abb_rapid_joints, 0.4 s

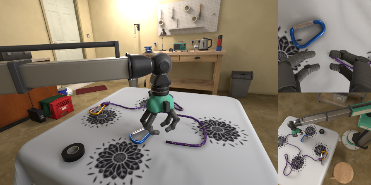R joints -37 248 250 0 -90 -8, 832 587 761, 0 0 -100, 71 70 0, 32, tips 18 -28 131, 18 19 131, -18 20 131, -18 -20 131. Torso joints 677. Camera 959 167 1072, -41 84 -34, 90 42 -5
MoveAbsJ [-36.9,248.1,249.7,-0.2,-90.0,-7.9], vmax, fine, tool0;
g_MoveTo 31.8;
Set_thumb [18.3,-28.4,131.4];
Set_index [18.4,19.4,131.1];
Set_middle [-18.4,19.5,130.9];
Set_ring [-18.4,-19.7,131.1];
Set_torso [676.6];

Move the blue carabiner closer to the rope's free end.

MoveAbsJ [-37.3,240.4,242.0,0.2,-89.9,9.6], vmax, fine, tool0;
g_MoveTo 20.9;
Set_thumb [18.2,-19.5,131.0];
Set_index [18.4,16.9,131.0];
Set_middle [-18.4,16.7,131.0];
Set_ring [-18.4,-17.1,131.1];
